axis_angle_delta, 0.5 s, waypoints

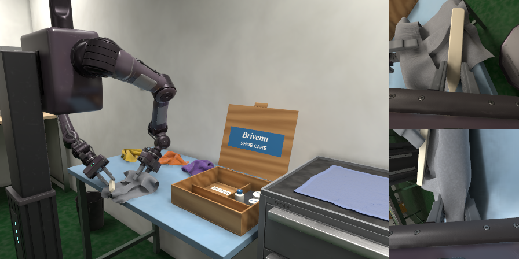R 312 -29 35, -71 0 -71, 71 0 -71, 26. L 226 69 27, 25 -76 -60, -67 31 -67, 23. Base. Camera -363 -1035 523, 71 68 -21, 69 -72 0

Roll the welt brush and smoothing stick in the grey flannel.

right position: -0.1 0.1 0.1; rotation: -0.85 -0.52 0.07 0.2; gripper: 1.6
left position: -0.4 2.4 -0.2; rotation: -0.14 0.73 0.67 0.5; gripper: 0.1
base: 0.0 0.0 0.0
